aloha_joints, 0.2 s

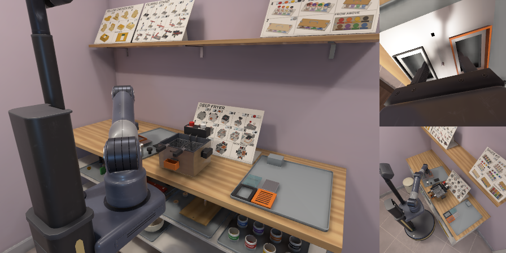R joints -49 73 34 0 73 -33, 491 490 27, 0 0 -100, 99 -14 0, 72. Torso joints 505. Base. Camera -376 -580 563, 78 55 -31, 57 -82 0
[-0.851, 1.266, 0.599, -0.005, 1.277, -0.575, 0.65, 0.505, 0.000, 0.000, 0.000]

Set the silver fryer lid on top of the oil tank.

[-0.850, 1.224, 0.585, -0.004, 1.333, -0.577, 0.56, 0.505, 0.000, 0.000, 0.000]
